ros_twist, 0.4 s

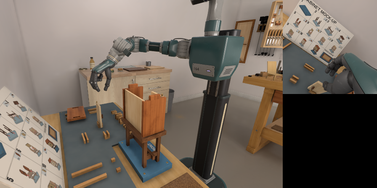R 606 -147 220, 7 4 -100, 100 0 7, 20, tips 15 30 124, 24 64 125, 6 64 125, -10 40 66, -22 39 60. Base. Camera 788 511 418, -49 -81 -32, -86 52 2

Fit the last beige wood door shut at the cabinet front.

twist: {linear: {x: 0.031, y: -0.087, z: -0.109}, angular: {x: -0.04, y: 0.16, z: 0.00}}
gripper: {position: 0.020}
thumb: {thumb_x: 0.000, thumb_y: 0.000, thumb_z: 0.000}
index: {index_x: 0.000, index_y: 0.000, index_z: 0.000}
middle: {middle_x: 0.000, middle_y: 0.000, middle_z: 0.000}
ring: {ring_x: 0.000, ring_y: 0.000, ring_z: 0.000}
little: {little_x: 0.000, little_y: 0.000, little_z: 0.000}
cmd_vel: {linear: {x: 0.000, y: 0.000}, angular: {z: 0.000}}
